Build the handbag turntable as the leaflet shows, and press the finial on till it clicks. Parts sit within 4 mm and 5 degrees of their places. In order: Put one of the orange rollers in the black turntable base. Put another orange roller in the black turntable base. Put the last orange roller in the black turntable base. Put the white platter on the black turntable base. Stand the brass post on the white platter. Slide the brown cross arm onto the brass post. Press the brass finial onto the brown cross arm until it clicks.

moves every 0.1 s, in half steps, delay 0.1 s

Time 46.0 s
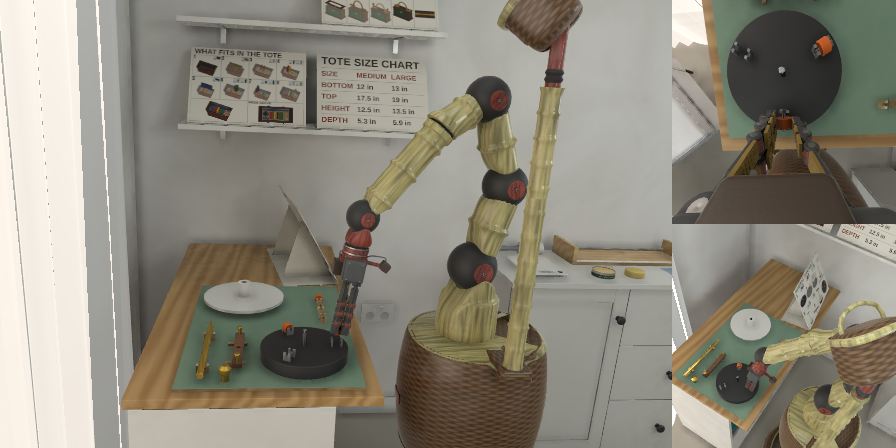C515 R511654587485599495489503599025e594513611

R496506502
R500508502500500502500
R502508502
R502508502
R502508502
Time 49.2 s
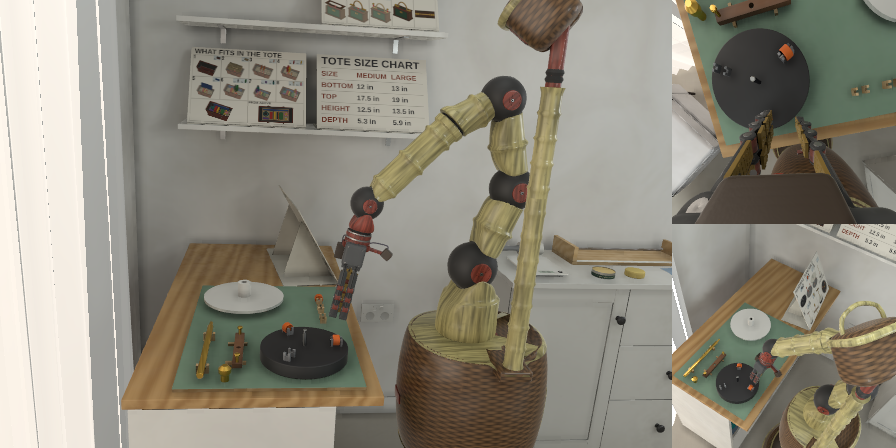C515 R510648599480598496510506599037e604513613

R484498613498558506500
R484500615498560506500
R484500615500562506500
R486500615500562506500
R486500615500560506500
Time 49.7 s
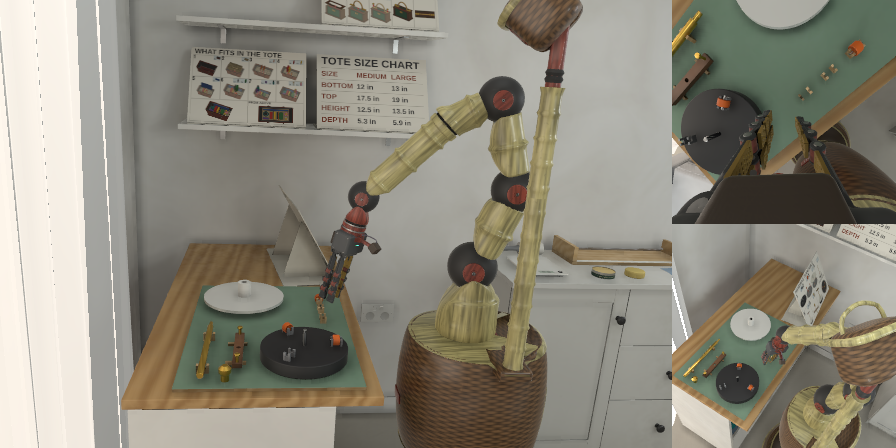C515 R506648628476597504559512580037e601513611

R484500615500560506500
R486498615500560506500
R486500611500558506500
R489504596500552506500
R490512580500542504500
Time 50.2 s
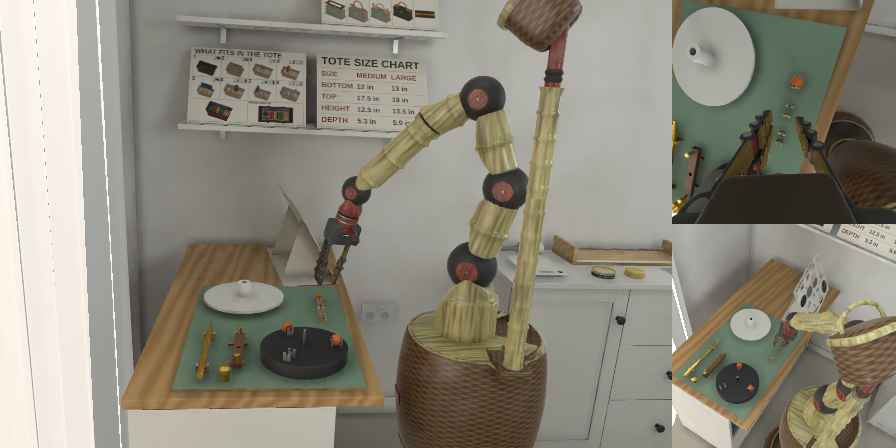C515 R502648658475596514591518537037e590514615

R493524558500532504500
R496538540502522502500
R499544522502512502500
R501542510
R502530502502502500500
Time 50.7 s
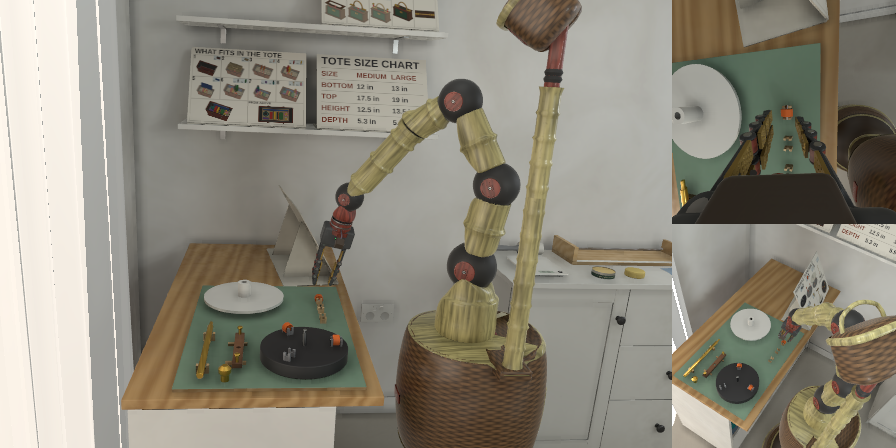C515 R500658673477596518597521512037e578517623

R500512500
R502502498
hold
R502498500
hold
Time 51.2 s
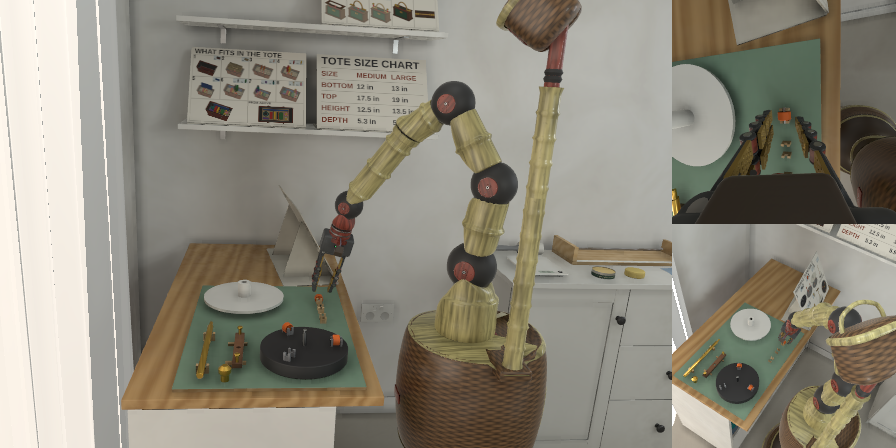C515 R500661673477595519597521512037e576518624

hold
hold
R502496498
R502496496
hold
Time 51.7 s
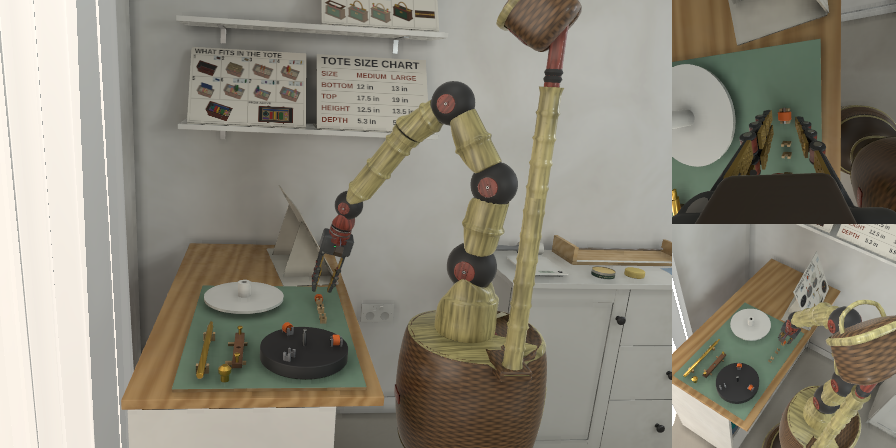C515 R499661673477595519597521512037e576518624

hold
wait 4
R500510502
R498524504498502500500
R496532506
R494530508
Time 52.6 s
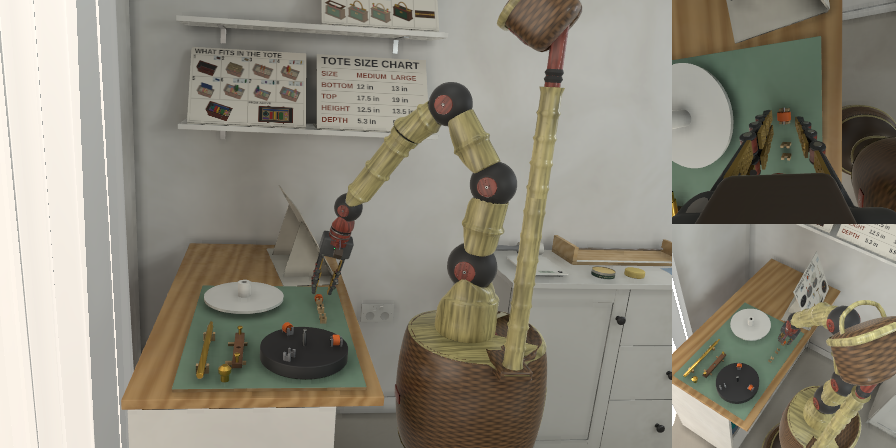C515 R499664673478596519597521511037e574519625

R498524504
R500514502
R500504502
hold
hold
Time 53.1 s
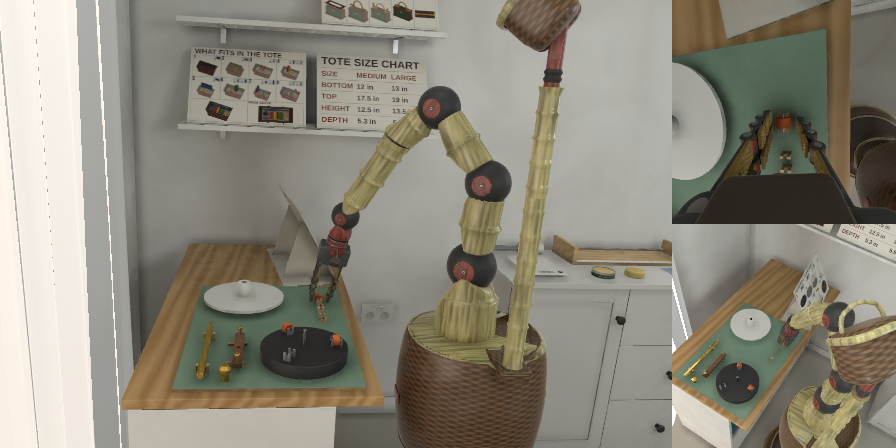C515 R498670674478596518597521511037e569521629

R502498498500500500478
hold
hold
hold
hold
hold
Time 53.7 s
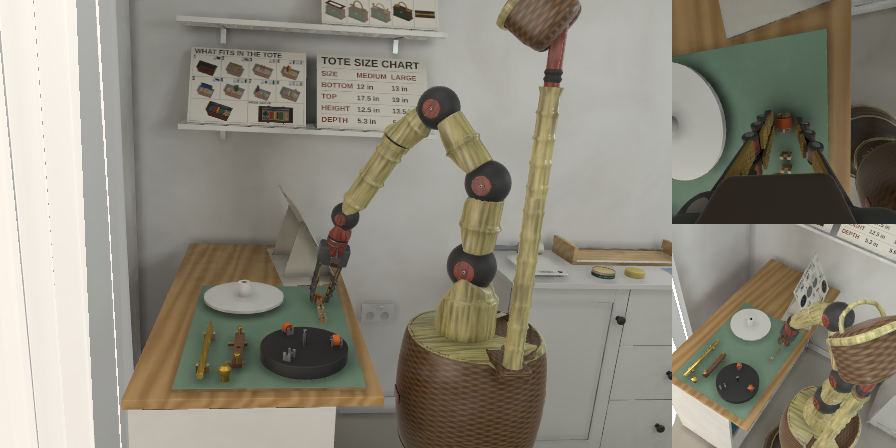C515 R498670674478596518597521511030e568521629

hold
hold
hold
hold
hold
